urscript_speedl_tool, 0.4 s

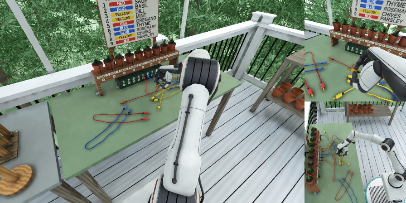R 41 592 759, -40 89 -21, -56 -6 82, 0, tips 25 51 154, 27 79 156, 9 64 89, -14 61 79, -31 60 72. Base. Head -33 44. Camera 721, 0 69 72, 100 0 0

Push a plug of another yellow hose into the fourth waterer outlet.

speedl(in_tool([0.037, 0.194, -0.063, -0.53, -0.09, 0.89]), a=5)
rq_move(254)
set_thumb([0.001, 0.007, -0.004])
set_index([0.000, -0.003, -0.002])
set_middle([0.000, 0.000, 0.000])
set_ring([0.000, 0.000, 0.000])
set_little([0.000, 0.000, 0.000])
set_base([0.000, 0.000, 0.000])
set_head([0.00, 0.00])
